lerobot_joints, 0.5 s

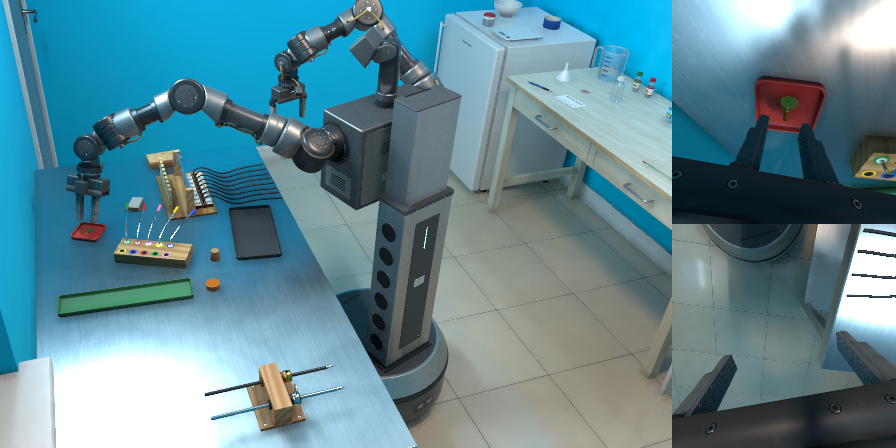R joints 137 -12 -121 93 -45 44 -160, 453 62 940, 0 0 -100, 0 100 0, 110. L joints -57 142 -49 61 9 50 -102, 400 822 853, -19 27 -94, -82 -57 0, 33. Torso joints 558. Base. Camera -1312 1398 2009, 61 -55 -56, -64 -76 5
{"right_j1.pos": 137.3, "right_j2.pos": -11.7, "right_j3.pos": -120.6, "right_j4.pos": 92.9, "right_j5.pos": -44.9, "right_j6.pos": 44.0, "right_j7.pos": -160.1, "right_grip.pos": 100, "left_j1.pos": -56.7, "left_j2.pos": 142.0, "left_j3.pos": -48.6, "left_j4.pos": 60.7, "left_j5.pos": 8.7, "left_j6.pos": 50.5, "left_j7.pos": -102.2, "left_grip.pos": 30, "t1.pos": 558.4, "forward.pos": 0.0, "left.pos": 0.0, "turn_left.pos": 0.0}

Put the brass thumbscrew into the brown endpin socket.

{"right_j1.pos": 137.3, "right_j2.pos": -11.7, "right_j3.pos": -120.6, "right_j4.pos": 93.0, "right_j5.pos": -44.9, "right_j6.pos": 44.0, "right_j7.pos": -160.1, "right_grip.pos": 100, "left_j1.pos": -60.1, "left_j2.pos": 141.1, "left_j3.pos": -46.1, "left_j4.pos": 61.3, "left_j5.pos": 8.1, "left_j6.pos": 47.5, "left_j7.pos": -100.3, "left_grip.pos": 30, "t1.pos": 558.4, "forward.pos": 0.1, "left.pos": 0.0, "turn_left.pos": 0.0}
